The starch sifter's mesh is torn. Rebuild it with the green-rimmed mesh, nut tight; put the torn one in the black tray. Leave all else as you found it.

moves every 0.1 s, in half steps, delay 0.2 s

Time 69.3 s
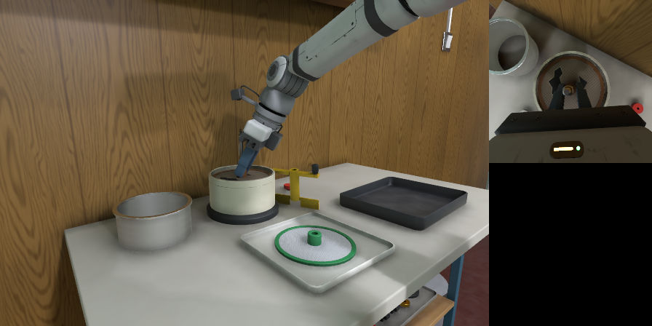C513 R500543413456588517536500593021e576467329

R500500498500500500494
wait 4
R500476498
R500452498
R500430500
R500426500
R500422500
R500422500
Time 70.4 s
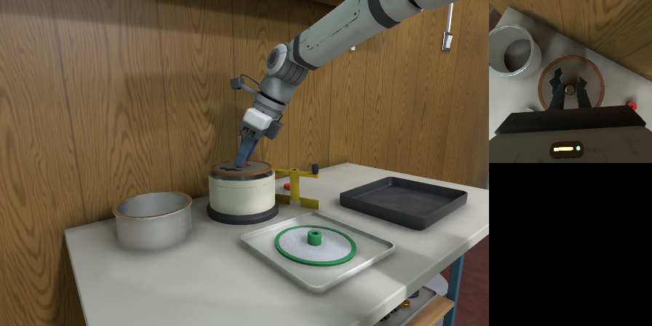C513 R500536413456588517536500593021e577466328

R498424500
R502426502
R514436500500504500500
R532448501498508500500
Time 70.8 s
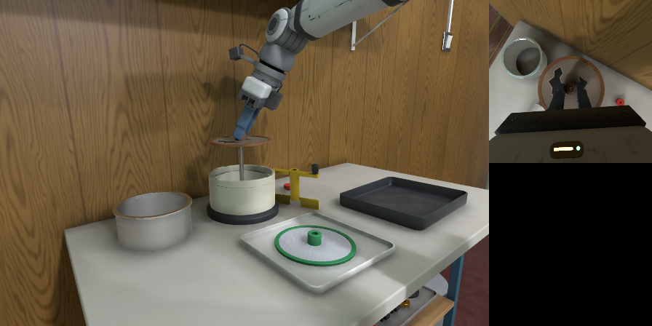C513 R500520413456588517536500593021e578466327

R564468500498514498500
R592490503498518498500
R610510502500522498500
R616520502500524498500
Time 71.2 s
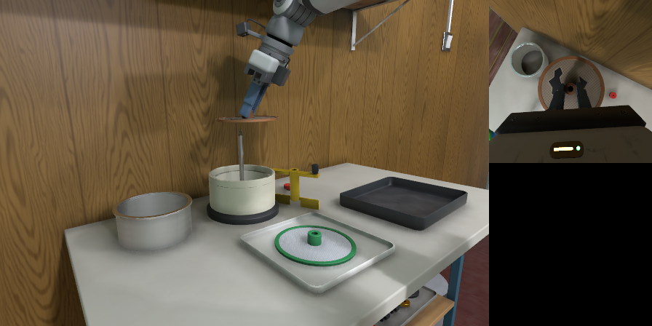C513 R506510413457588519541501591021e581465324

R616528500498526496500
R616532500498526496500
R614536500500524496500
R614540500500524498500
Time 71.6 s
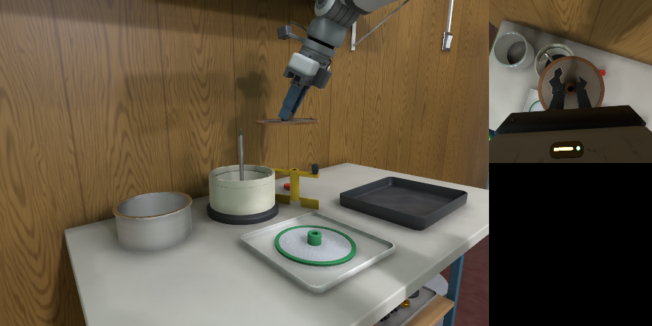C513 R529513413461589525555501584021e588464314

R612542502500524498500
R612544502500524498500
R610546502502524498500
R610546500502524500500
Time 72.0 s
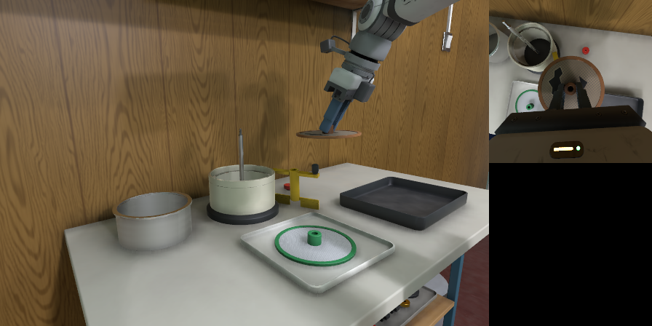C513 R551521413466589531568501573021e590464305

R608550501502522500500
R608552501500522500500
R602556499500522500500
R596558499502522500500
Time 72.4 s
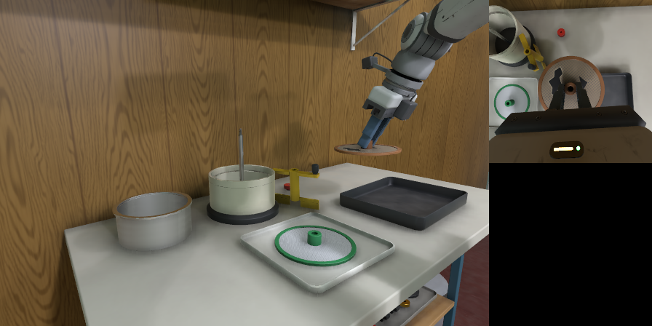C513 R573530413472589537579500562021e589464300

R574554500502516500500
R550544502502510500500
R522526501
R508510500500502500500
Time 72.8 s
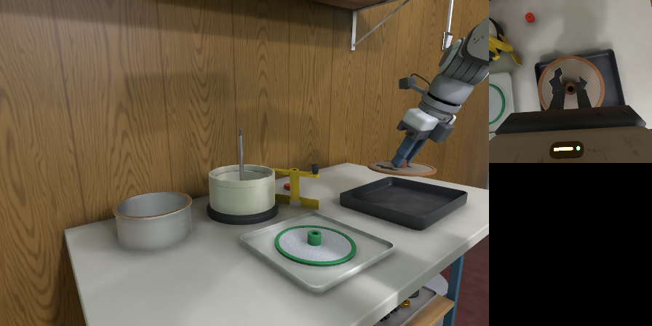C513 R592541413476588541587500550021e588464302

hold
hold
hold
R498528510
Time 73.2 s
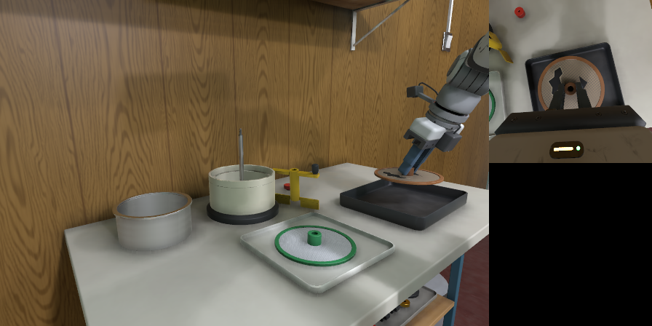C513 R595545413477588542588500548021e588464303

R497558518
R497578516
R500572506
R500556500
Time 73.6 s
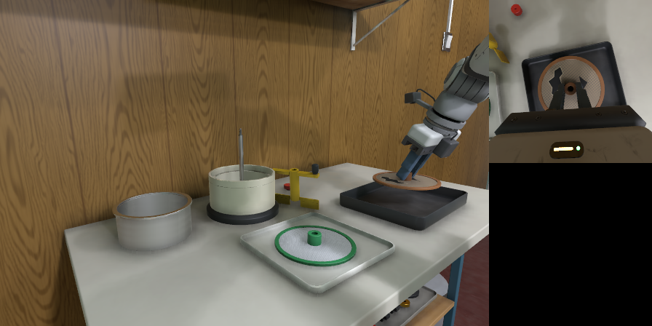C513 R594550415477588541588500548021e589464307

R502536500
R500516500
hold
hold
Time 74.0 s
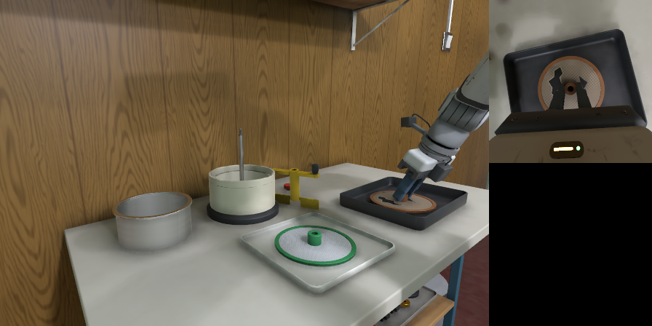C513 R594562416477588542588500548021e590464313

R500500500
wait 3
R500500500500500500521
hold
R500502500
hold
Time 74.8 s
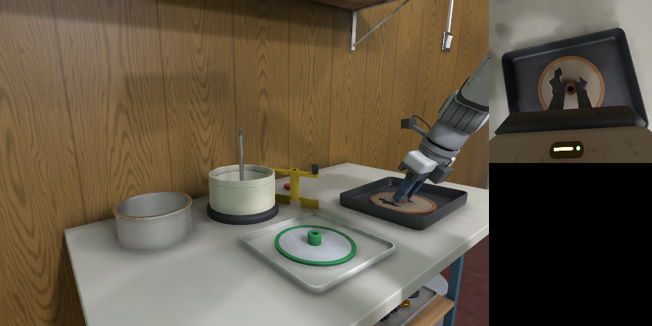C513 R595562416477588542588500548027e590464313

hold
hold
R500478500
R498454498
R486444490498492498500
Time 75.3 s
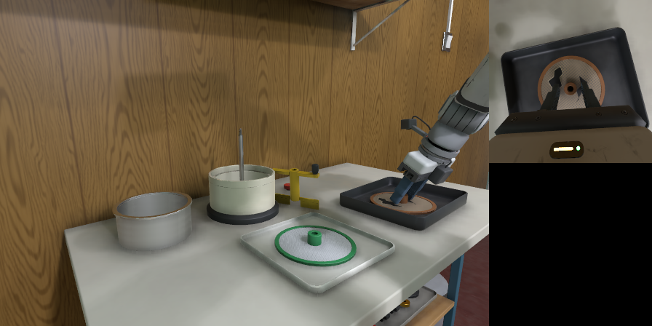C513 R595562416477588542588500548042e590464314

R469450477496480496500
R443460458494464492500
R424468440492452490500
R410480427492442492500
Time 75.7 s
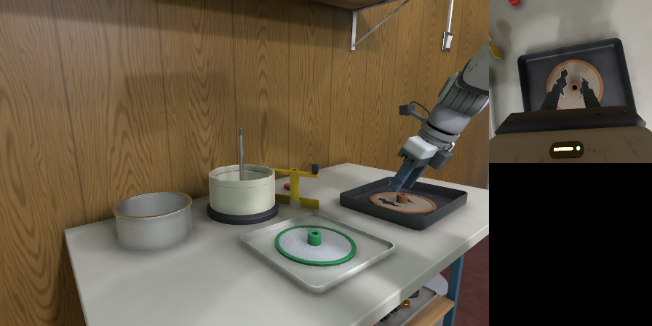C513 R592553414476589539585499553042e589464308

R408488425492440494500
R406494423492438496500
R406496425492438498500
R404498425494438502500
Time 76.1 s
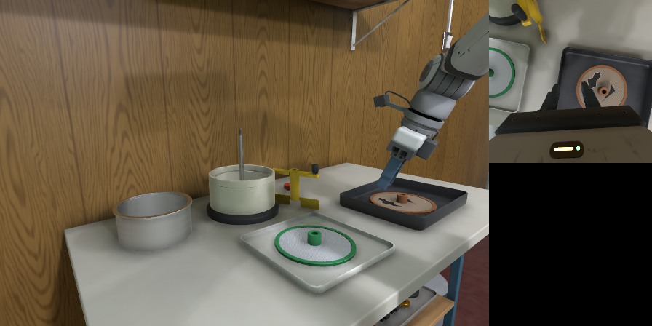C513 R575548400470592525560498580042e589465298

R404500425496438506500
R404504423496438510500
R406508423496438512500
R408510425498440514500
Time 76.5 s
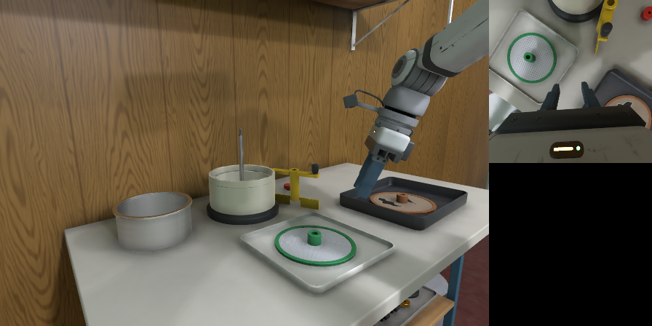C513 R556548386464593508522500598042e592465294

R412514429500444514500
R430518444500456514500
R451520460500468510500
R475514481500484506500
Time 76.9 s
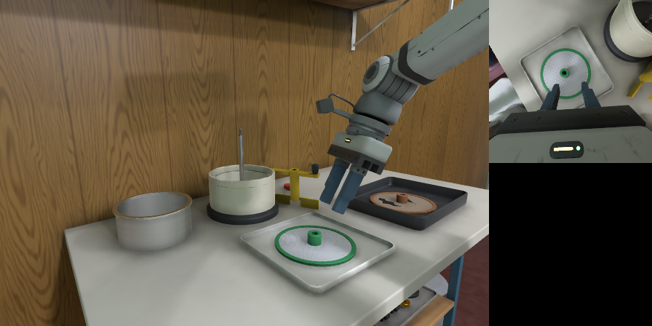C513 R538550371457590491481501598042e595465296

hold
hold
hold
hold
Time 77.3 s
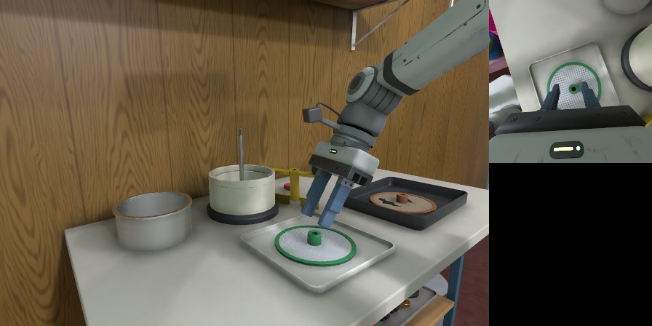C513 R532553366455588485467500595042e595465299

R498516504
R498532508
R498540508
R500536504500498502500
R500528500
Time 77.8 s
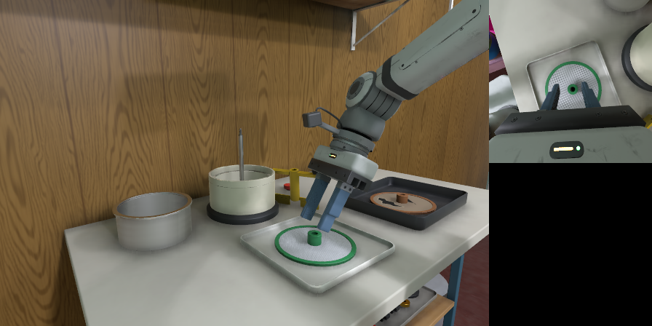C513 R531556367455588485468500595042e594464301

R500520500500500500500
R500510500
hold
hold
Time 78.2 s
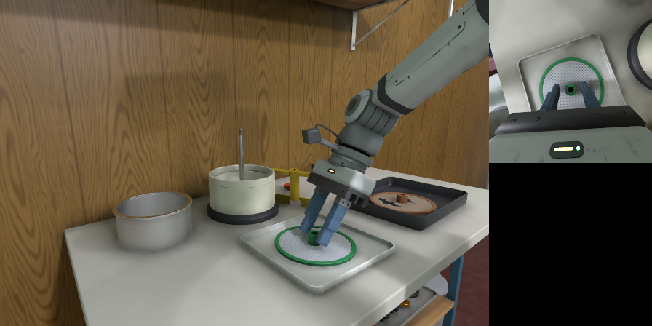C513 R531562367455588484467500594042e592464304

R500500500
hold
R500500500500500500475
hold
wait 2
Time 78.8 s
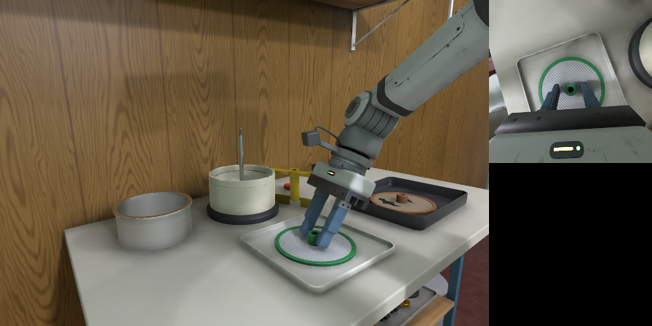C513 R531562367455588484467500594036e592464305

hold
hold
hold
R500500500500500500493
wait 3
R500500500500500500504
hold
hold
R500476500
R498450502
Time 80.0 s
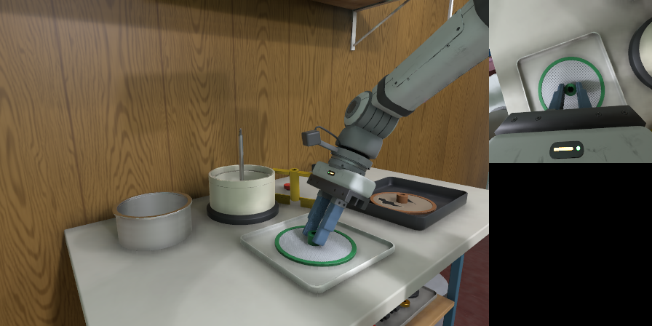C513 R531562367455588484467500594022e592464305

R494420508500502500500
R489406518500506498500
R481398529500512498500
R473400539500518498500
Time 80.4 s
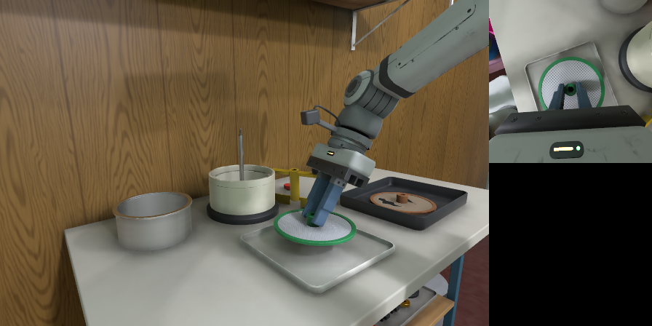C513 R530551368455588485468500595022e594464301

R462404551500522498500
R458410559500526498500
R454416565502528498500
R450422568502530498500
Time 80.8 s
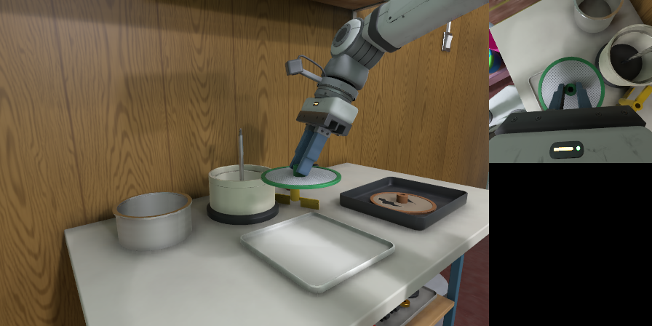C513 R524529378455589492483501599022e593464302

R448428574502532500500
R443434580500536500500
R441442582502538502500
R439452584502538502500
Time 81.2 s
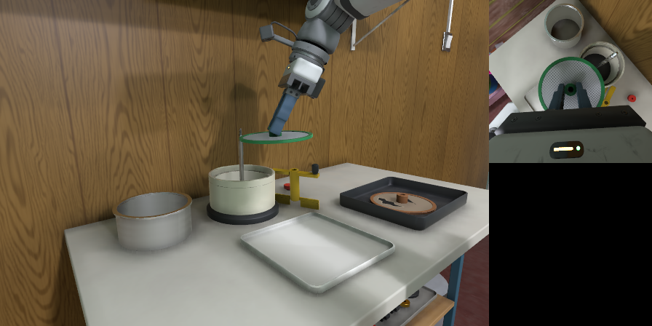C513 R515516390455589500502500600022e590464310

R441472582502536504500
R445492578502534504500
R460520555502526504500
R477538529502514504500
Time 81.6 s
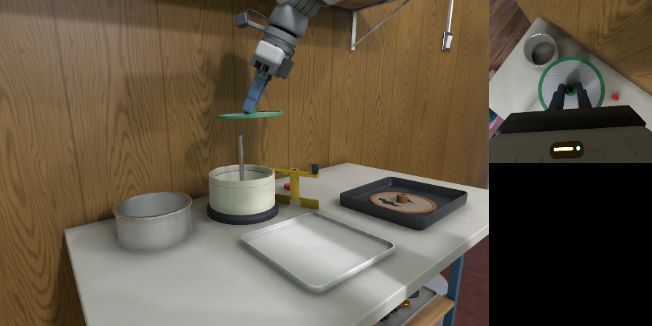C513 R504507407456589512527500596022e581465322

R494540510502506502500
R500532502
R502524500
R502522498
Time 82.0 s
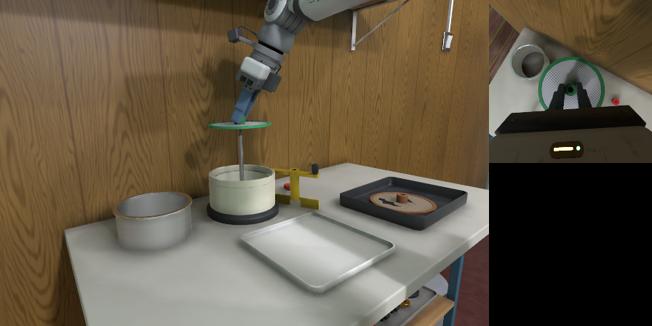C513 R499514413455588517536500593022e578466327

hold
hold
R500500500
hold
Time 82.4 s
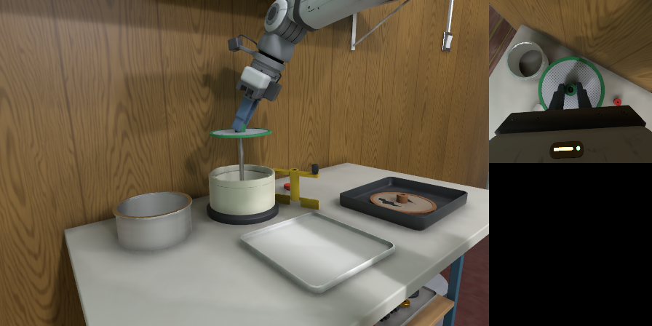C513 R499517413455588517536500593022e578466327

R500500500
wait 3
R502502500
R502504500
R500508500
